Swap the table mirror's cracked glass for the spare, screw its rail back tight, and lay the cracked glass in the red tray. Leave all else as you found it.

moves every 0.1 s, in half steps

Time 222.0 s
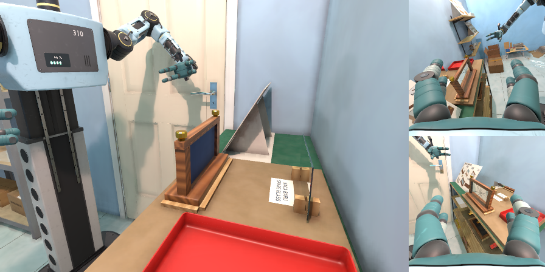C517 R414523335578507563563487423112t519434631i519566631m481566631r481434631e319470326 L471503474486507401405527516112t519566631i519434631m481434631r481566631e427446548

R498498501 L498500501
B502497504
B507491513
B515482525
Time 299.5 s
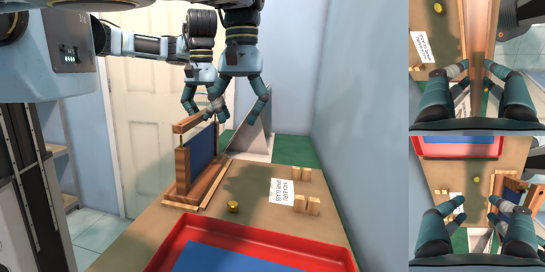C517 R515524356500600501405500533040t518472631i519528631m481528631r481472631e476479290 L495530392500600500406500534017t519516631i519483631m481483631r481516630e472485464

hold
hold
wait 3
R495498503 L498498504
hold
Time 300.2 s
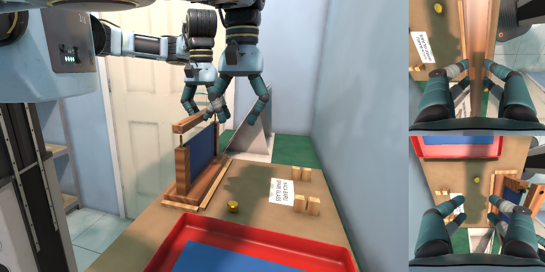C517 R515524356500600500406500533040t518472631i519528631m481528631r481472631e476479291 L495530392500600500406500534017t519516631i519483631m481483631r481516630e472485464

hold
hold
R498500501
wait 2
L497500502499498498500
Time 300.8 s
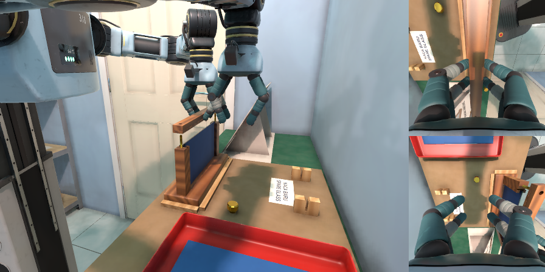C517 R515524357500600500406500533040t518472631i519528631m481528631r481472631e476479291 L495530392500600500406500534017t519516631i519483631m481483631r481516630e472485465

L495502503498498497500
L495508503
L497514502t500477491m500537477
L497520502499500498500
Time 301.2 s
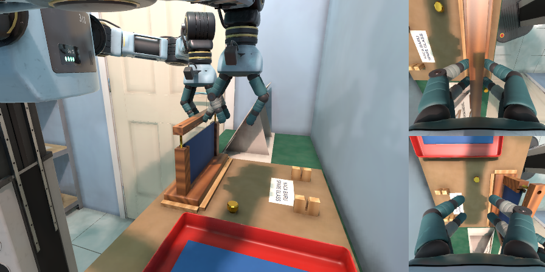C517 R515524357500600500406500533040t518472631i519528631m481528631r481472631e476479291 L495531393501600499406501533017t519516631i519483631m481483631r481516630e471485466

L498522501
L498528501
L498532501
L498534501
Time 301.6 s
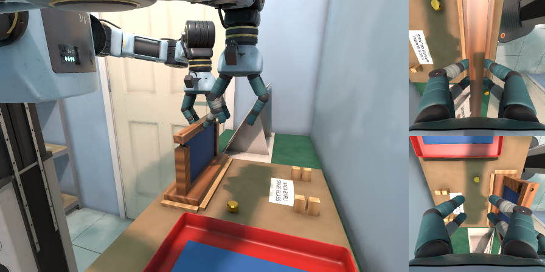C517 R515524357500600500406500533040t518472631i519528631m481528631r481472631e476479291 L495537393501600498406502533017t519516632i519483631m481483631r481516630e471487466

L497530499
L497520499
hold
hold
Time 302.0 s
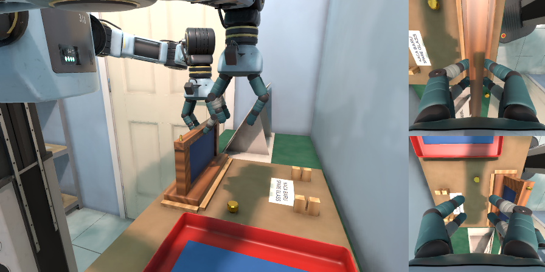C517 R515524357500600500406500533040t518472631i519528631m481528631r481472631e476479291 L495540393501600498406502533017t519516632i519483631m481483631r481516630e471489466

hold
R496508501500486500500 Lt500488496i500521491m500521491r500479490
R494516502500472500500 L497494499t500501500i500501500m500501500r500501500
R491524501500460500500 L497470499t500502500i500498500m500498500r500502500
R490528500500456500500 L498442504500496500500t500504500i500496500m500496500r500504500
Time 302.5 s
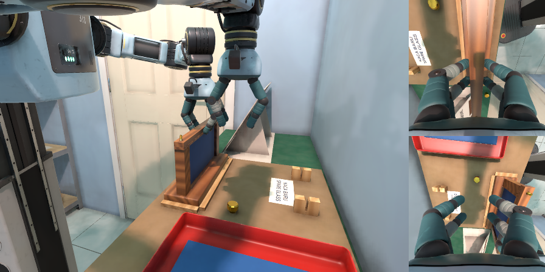C517 R514526357500600500402500521040t518472631i519528631m481528631r481472631e476480291 L495539393501600498406502533021t519518632i519481632m481481631r481519630e471489466

R487532499500448500500e499508498 L496420519500480500500t500511499i500490499m500490500r500510500
R487534499500442500500e498510497 L496414539500460500500t500512499i500489499m500488500r500512500
R487536499500438500500e498510497 L495436567501430502500t500508500i500493500m500493500r500507501
R487538499500436500500e498512497 L493464589501406502500t500502500i500498500m500498500
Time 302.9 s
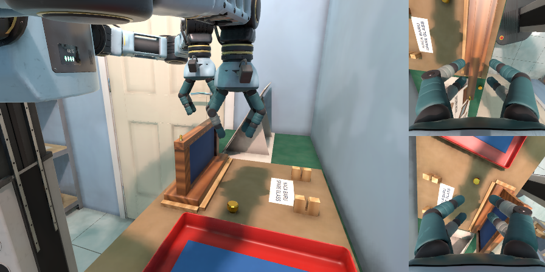C517 R513532357500600500401500490040t518472631i519528631m481528631r481472631e476481290 L495526398502600498401502515042t519529631i519471631m481471631r481528631e469484470

R487540499502436499500 L495488603499390503500t500499500
R489540498502436499500 L493498607499384503500
R488540496502436499500 L496500604499380503500
R489538495500436500500 L496500600499380503500
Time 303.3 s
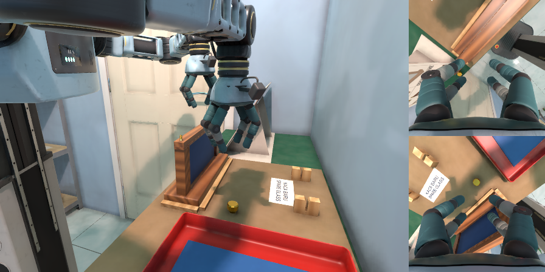C517 R511539356500600500411500454040t518472631i519528631m481528631r481472631e475484288 L495525415501600498412501452041t519529631i519472631m481472631r481528631e461483483

R488538494500436500500 L498498596499382503500
R490538492500436500500 L500498595501382502500
R492538491499436498500 L503498593502382503500
R492540491500436500500 L506500590502382503500
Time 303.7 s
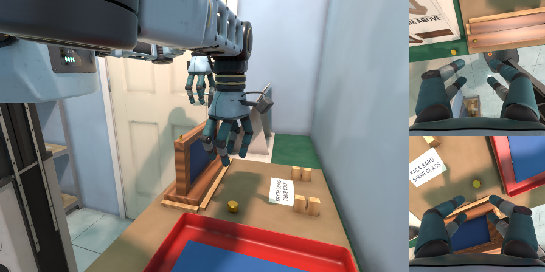C517 R510545355500600500434500425040t518472631i519528631m481528631r481472631e474486287 L495525431501600499462499408041t519529631i519472631m481472631r481528631e451483493

R490540490500436500500 L508502589501382502500
R493540490502436499500 L511508587501382502500
R495538489502436499500 L514528580501384502500
R495540489500436500500 L516552569501386502500
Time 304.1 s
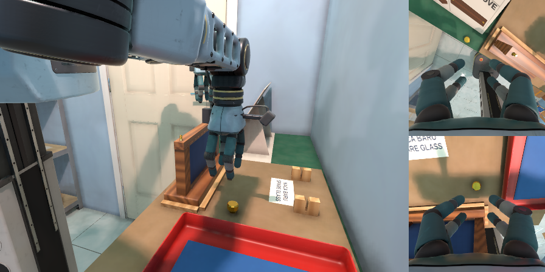C517 R509552354500600500465500406040t518472631i519528631m481528631r481472631e473488286 L497526445500600499528499404041t519529631i519472631m481472631r481528631e442483498

R497540488500436500500 L514584549501398502500e478514510
R497538488500438500500 L513610530502410499500
R497538488502438499500 L508626512502426499500
R499536488502440499500 L506632501502436499500
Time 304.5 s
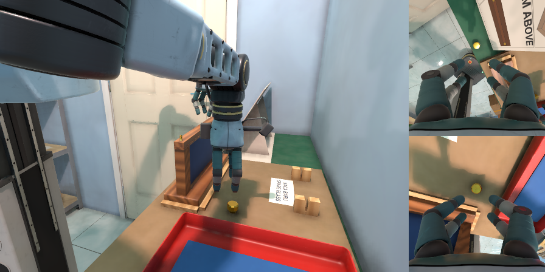C517 R508558352499600500497500400040t518472631i519528631m481528631r481472631e472490286 L500540452499600499571500429041t519529631i519472631m481472631r481528631e440486499

R500532490502446499500 L504632495502444499500
R499528491500454500500 L503628493502450499500
R500524493500460500500 L503608493501458497500
R498520494500466500500 L501584494501468497500
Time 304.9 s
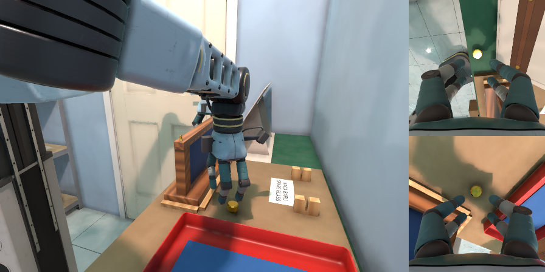C517 R509563351500600500527500404040t518472631i519528631m481528631r481472631e472492286 L501561452499600500590501456041t519529631i519472631m481472631r481528631e441493497

R499512496500478500500 L499552496501480497500
R498506497
hold
L499500498
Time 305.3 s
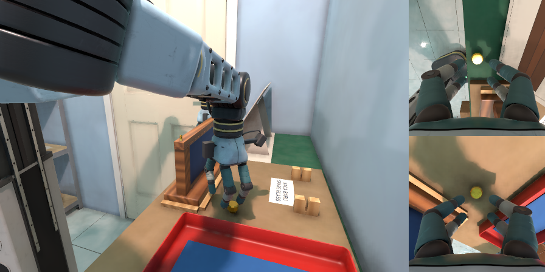C517 R509565350499600500539500408040t518472631i519528631m481528631r481472631e472492286 L501570452500600500594500467041t519529631i519472631m481472631r481528631e442496496

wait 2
L499498498
hold
L499498496
hold
R499500498
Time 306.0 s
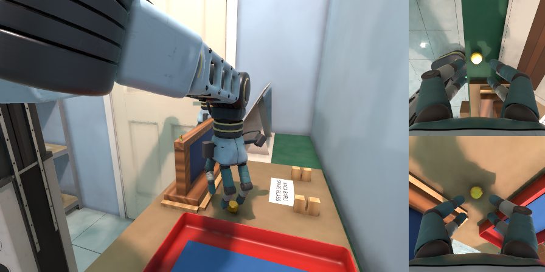C517 R509565350499600500538500408040t518472631i519528631m481528631r481472631e472492286 L501570451500600500594500467041t519529631i519472631m481472631r481528631e442496496

L499498498
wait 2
R497510499t500505500i500495500m500495500r500505500 L497510499t500495500i500505500m500505500r500495500
R497522499 L496520498
R497532499501500497500i500495500 L495530496t500495500m500505500r500495500
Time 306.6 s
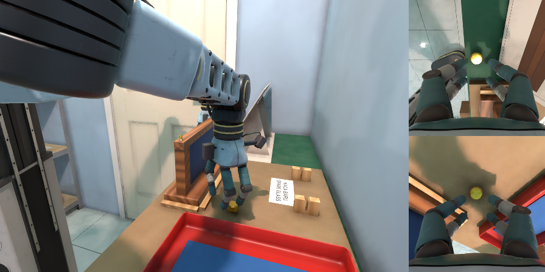C517 R509566350499600500538500408036t518474631i519527631m481526631r481474631e472493286 L501571451500600500594500467037t519526631i519474631m481474631r481526631e442496496

R497532499t500505500i500495500m500495500r500505500 L495532496t500495500i500505500m500505500r500495500
R498530501i500495500m500495500r500505500 L496530498t500495500i500505500m500505500r500495500
R497526499t500504500i500495500r500505500 L496524498t500495500m500505500r500495500
R499520498t500504500i500495500m500495500r500505500 L499516498t500495500i500505500m500505500r500495500
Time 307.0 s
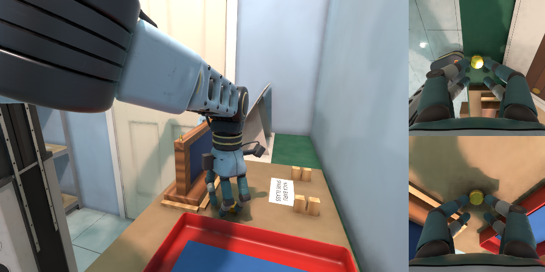C517 R509572350500600500538500408024t518480631i519520631m481520631r481480631e472495287 L501577451500600500594500467024t519520631i519480631m481480631r481520631e443498495

R499512498t500499500i500495500m500495500r500505500 L499512498t499500500i500505500m500505500r500495500
Rt500499500i500499500r500505500 Lt500501500i500499500m500505500r500495500
Rm500495500r500505500 L497504499i500499500m500505500r500495500
Rm500495500r500505500 Lm500505500r500495500
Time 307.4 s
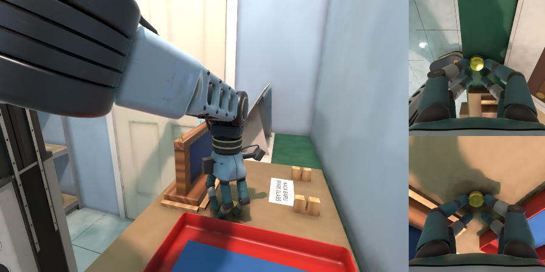C517 R509574350501600500538500408023t518479631i519519632m481516631r481485631e471496287 L501578451500600500594500467024t518520631i519480631m481485631r481515631e443499494

Rr500505500 Lm500505500r500495500
R497500499m500495500r500505500 Lm500505500r500495500
Rm500495500r500505500 Lm500505500r500495500
Rr500505500 Lm500505500r500495500
